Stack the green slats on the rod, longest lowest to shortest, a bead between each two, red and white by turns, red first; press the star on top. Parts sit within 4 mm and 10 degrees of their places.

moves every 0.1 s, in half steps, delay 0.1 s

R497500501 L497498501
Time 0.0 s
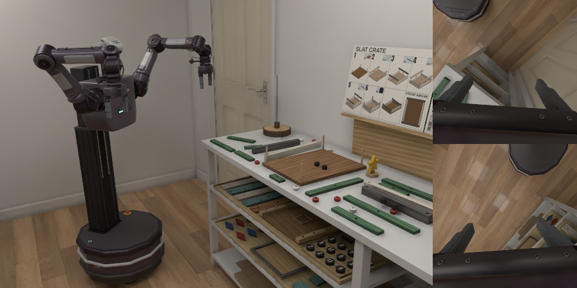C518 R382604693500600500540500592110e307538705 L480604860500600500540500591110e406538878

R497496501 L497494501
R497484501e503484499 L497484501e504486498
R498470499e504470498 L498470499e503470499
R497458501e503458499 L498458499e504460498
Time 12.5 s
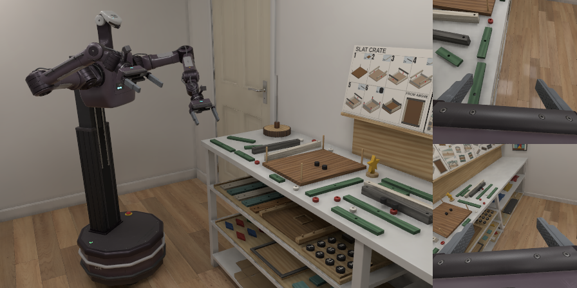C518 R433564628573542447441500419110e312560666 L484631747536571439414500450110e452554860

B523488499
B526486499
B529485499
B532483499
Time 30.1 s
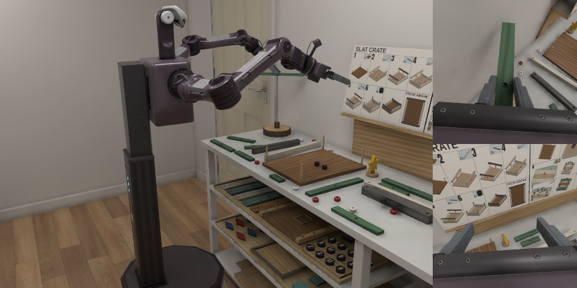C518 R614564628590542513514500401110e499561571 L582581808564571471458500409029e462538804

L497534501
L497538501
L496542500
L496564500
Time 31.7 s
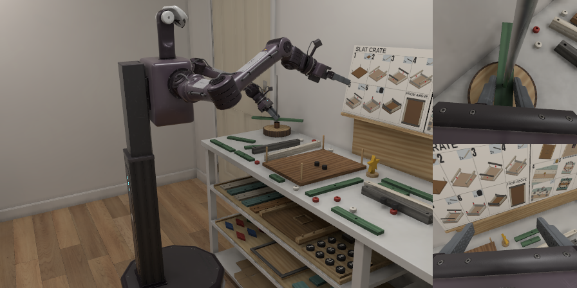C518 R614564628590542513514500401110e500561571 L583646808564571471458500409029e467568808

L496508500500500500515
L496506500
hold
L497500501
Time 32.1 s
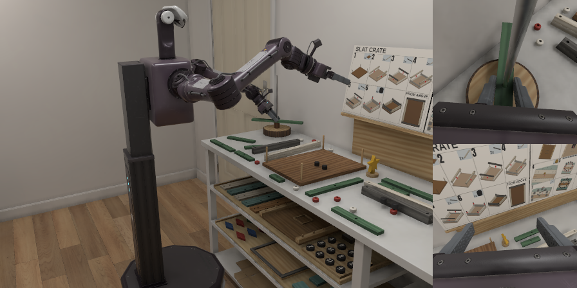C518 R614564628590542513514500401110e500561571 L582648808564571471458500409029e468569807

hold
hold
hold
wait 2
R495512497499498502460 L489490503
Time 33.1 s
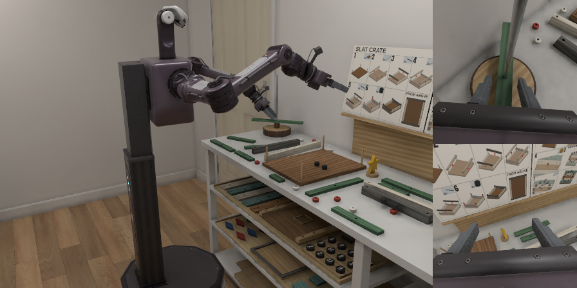C518 R613574626588546515518500402086e497563570 L576643811564571471458500409044e462566810

R482604476498488512465 L446470478500508500500
R483608477498488512500 L458488444500512500500
R483608477498488512500 L467504417500514500500
R483608477498488512500e483516497 L471510401497516501500
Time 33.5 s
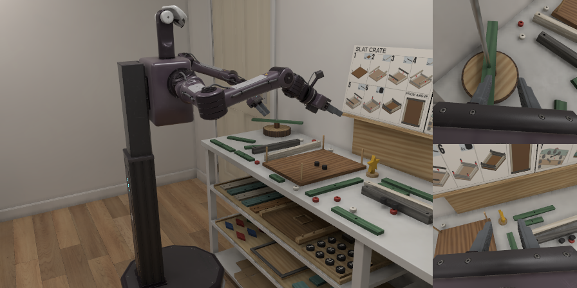C518 R609597621581554522526500403044e489568567 L566638803562571467452500412044e451561815

R483608477496488511500 L470510398498518499500
R483604477497488510500 L469510397500518500500
R480606475496490511500 L469512397500516500500
R481606477496490511500 L469512397500516500500e515500494
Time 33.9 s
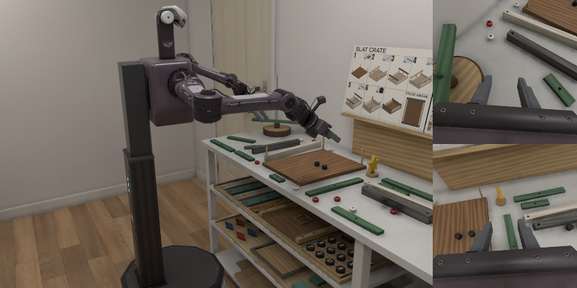C518 R606621616574561527534500406044e486571566 L560641781558571459442500419044e449561816

R482604478496488511500 L469512397500518500500e520500493
R482600478496490511500 L469512400500518500500e523504492
R484590479495490509500 L468514399500518500500e526506491
R487564486497492505500 L468512399498518499500e533504486
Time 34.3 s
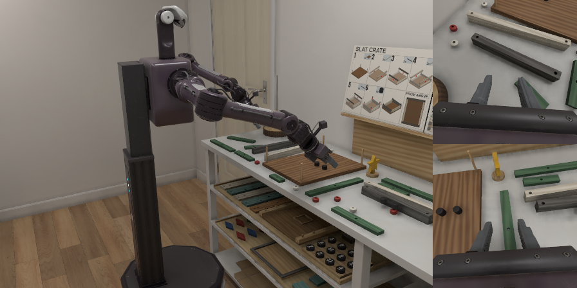C518 R603645611566569531542500409044e489569567 L553644758552571452432500427044e451561815

R491538492498496503500 L468512399497516501500
R494516499 L468510399500516500500
R496504500499500502500 L468512399500518500500
L468512399500518500500
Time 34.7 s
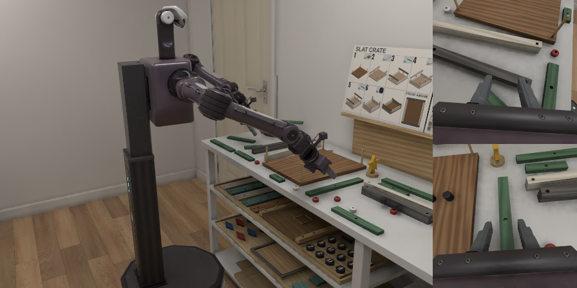C518 R601653609563571532545500411044e492569568 L547647735545571445423500437044e458563812

L468512399500516500500
L468512399498516499500
L468512402498516499500e556510463
L470510407500516500500e552510461
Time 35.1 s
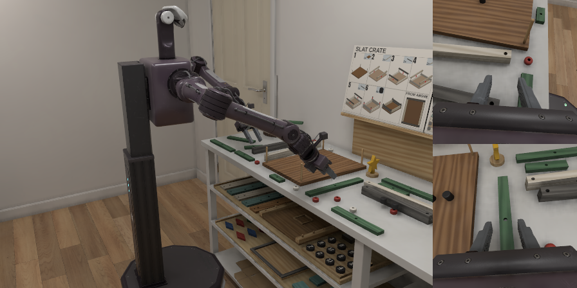C518 R601652609563571532545500411044e492569568 L541650713538571440415500447044e469566807

L473508418500514500500e548510460
L479506440500510500500e533512470
L486502464500506500500e520510481
L492500486e510506490
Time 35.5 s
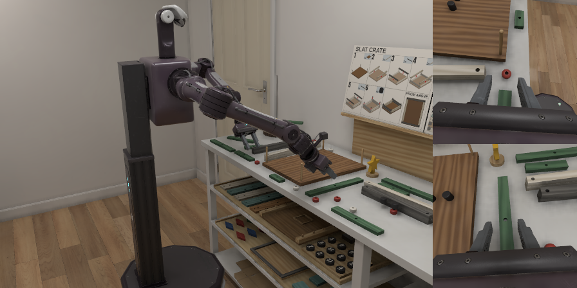C518 R602652609563571532545500411044e492568568 L536652696532571437411500455044e478568799

L497500498498502499500e505500496
hold
hold
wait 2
R495496502 L497498501
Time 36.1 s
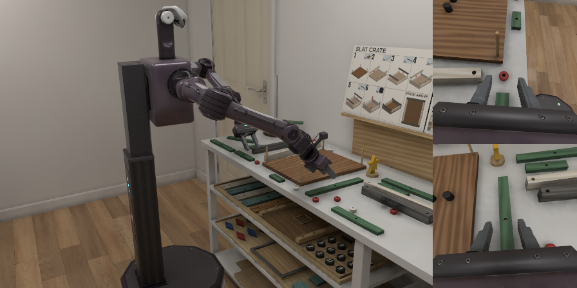C518 R601652609563571532545500411044e492569568 L536652695531570436410500456044e479568798

hold
hold
hold
R502502504 L500504496
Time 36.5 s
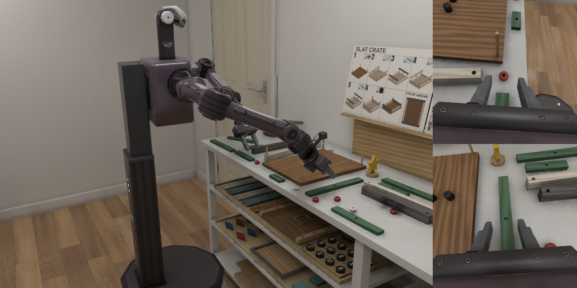C518 R601652609563571532545500411044e492569568 L536652695531570436410500456044e480568798

R511510509 L504512489
R523524513 L511526476
R532536516 L518536469
R531542515e555506529 L515542469e517516478
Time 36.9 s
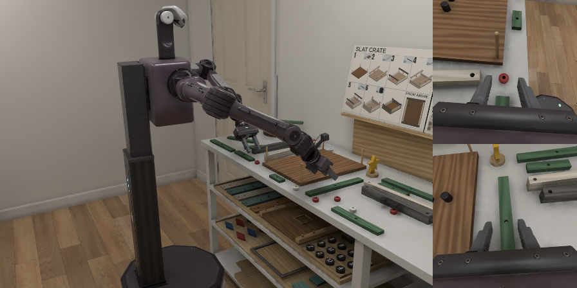C518 R604655611563571532545500411044e497568570 L537655692531570436410500456044e482570795

R521542512e544514525 L510542478e519530470
R505534507e530510519 L501534489
R501516503 L497522498
R496506500 L496510502
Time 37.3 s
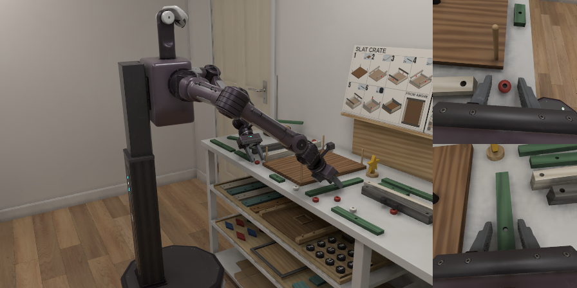C518 R610665613563571532545500411044e506569575 L540664687531570436410500456044e486576789

hold
hold
R499498502501500498460 L500498500500500500460
R499498502501500498460 L497498501500500500460
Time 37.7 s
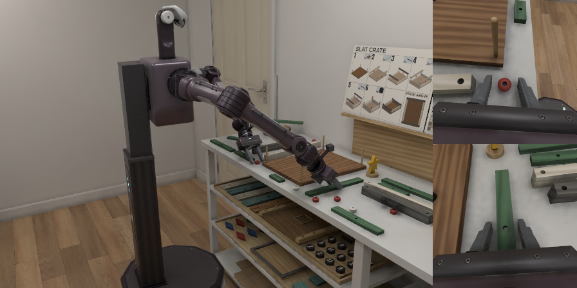C518 R609666613563571532545500411044e507570575 L540666687531570436410500456044e486577789

R497498501500500500460 L497498501500500500460
hold
L497498501500500500467
R497498501500500500470
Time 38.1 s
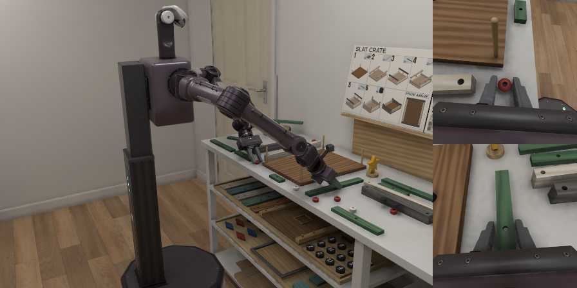C518 R610666613563571532545500411030e507570575 L540666687531570436410500456023e486577788

hold
hold
hold
hold
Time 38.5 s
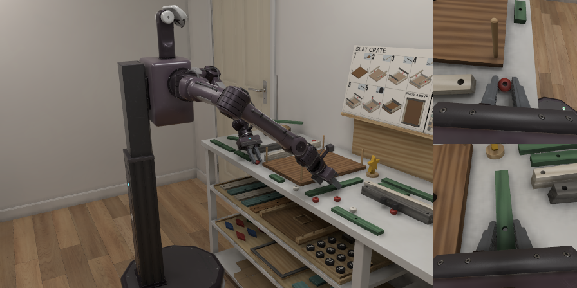C518 R610666613563571532545500411029e507570575 L540665687531571436410500456022e486577788

hold
hold
L499486502
L499468502
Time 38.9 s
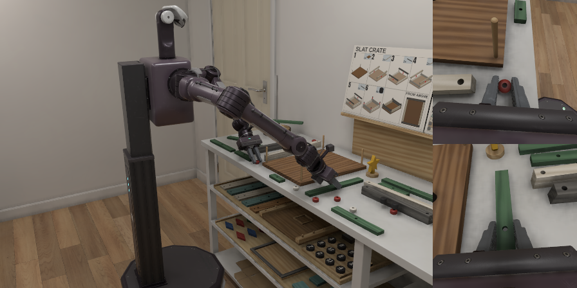C518 R610666613563571532545500411029e507570575 L540666687531571436410500456021e486577788

L499440506501498498500
L501418514500494500500
L506412538500484500500
L508418562500476500500
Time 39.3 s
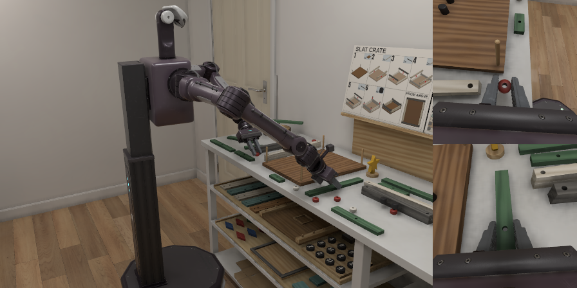C518 R610666613563571532545500411029e507570575 L540654689533571437411500454021e485571792

L511424578500470500500
L513428583500468500500
L513430586500466500500
L513430586502466501500e450462531
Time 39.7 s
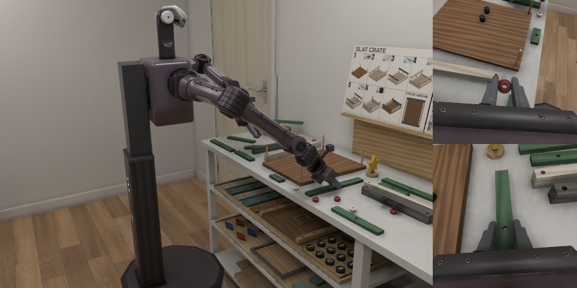C518 R610666613563571532545500411029e507570575 L543636704546570445423500436021e474561803

L513430586502466501500e450460527
L513430586500464500500e449464524
L512430588500464500500e449466522
L511430589500466500500
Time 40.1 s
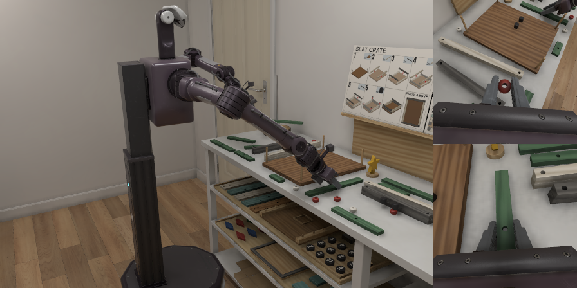C518 R609666613563571532545500411029e507570575 L546621723558571459443500418021e461553810

L511430587500466500500
L512430588500464500500
L511432587502464501500
L510430588502466501500
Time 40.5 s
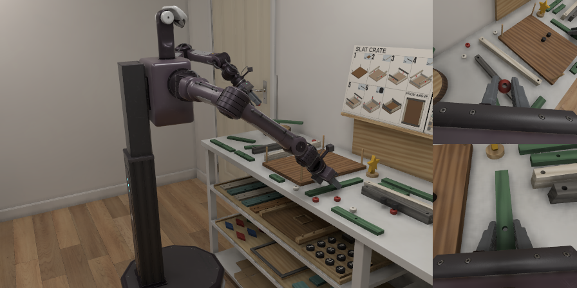C518 R609666613563571532545500411029e507570575 L549606742567570476466500406021e451548813

L513430590500466500500
L515434591500464500500e487472495
L519438591500464500500
L527442591502464501500
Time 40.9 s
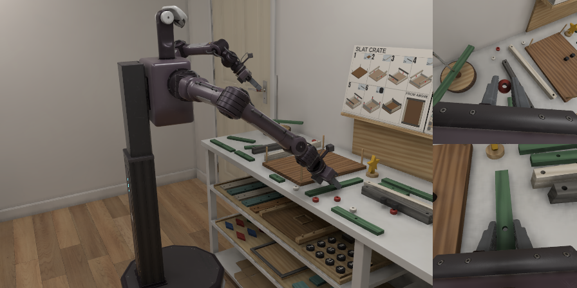C518 R609666613563571532545500411029e507570575 L552591762571571494492499400021e445543813

L535452593502462501500
L540460592501462498500
L547468591501462498500
L553474590500464500500
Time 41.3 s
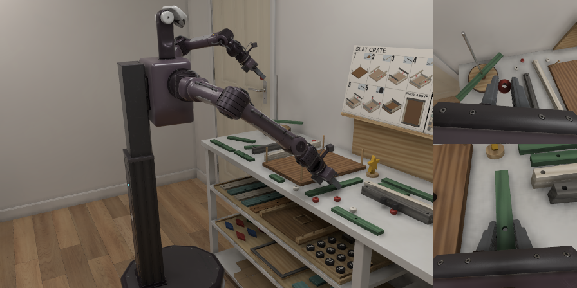C518 R609666613563571532545500411029e507570575 L560580782569571514520500402021e448538811

L557484583500466500500e555480467
L554492574503468499500e557482464
L541496553503478499500
L525500533501486498500
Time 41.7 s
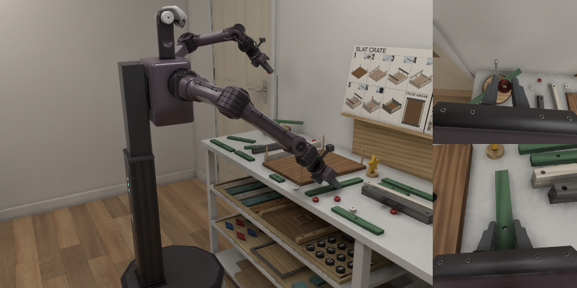C518 R609666613563571532545500411029e507570575 L572576800563571531545500411021e459534804

L510500515
hold
hold
L502500505
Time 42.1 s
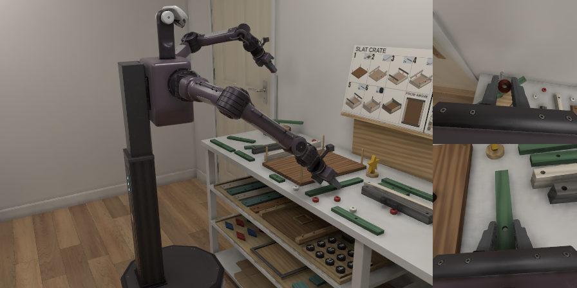C518 R610666613563570532545500411029e507570575 L576576805561571536550500414021e463534802

L509504512
L520508521
L527510525
L522508522
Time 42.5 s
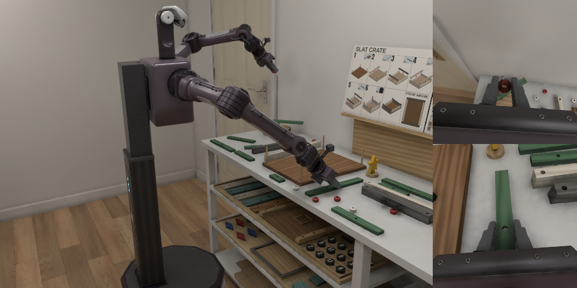C518 R609666613563570532545500411029e507570575 L578577807561571536550500414021e464535801

L513504514
L503506506
L499510502
L496512502
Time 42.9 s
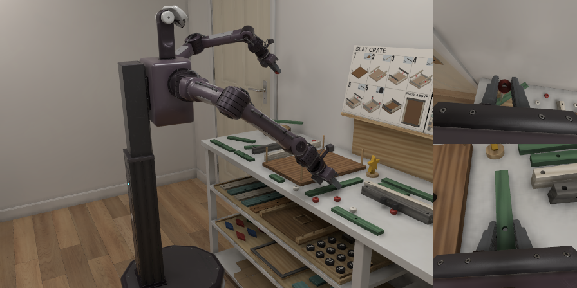C518 R610666613563570532545500411029e507570575 L583579810561571535550500414021e467536800

L496516502
L497530501
L497544501
L496548500
